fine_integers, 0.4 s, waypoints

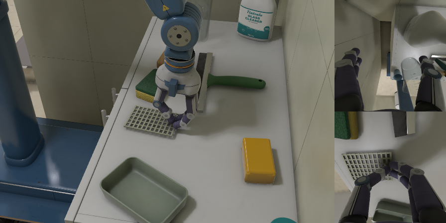R 541 -316 28, -4 1 -100, 99 -13 -4, 0, tips 0 -8 145, 12 6 146, -12 6 146. L 659 225 179, 0 0 -100, 0 -100 0, 126, tips 0 75 145, 12 -74 147, -12 -74 147. Camera 637 -953 615, -13 74 -66, 98 18 0
54112,-31595,2818,-23348,-20487,389,0,0,-813,14465,1151,628,14625,-1151,633,14626,65925,22464,17939,31411,-12,-75,12610,0,7516,14544,1152,-7409,14653,-1152,-7409,14653

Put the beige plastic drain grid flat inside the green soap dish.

54228,-35283,7726,-24120,-19892,341,25,0,660,13622,1151,-607,13993,-1152,-594,13994,65886,22480,17980,31409,-11,-30,12610,0,7515,14544,1152,-7409,14653,-1151,-7409,14653
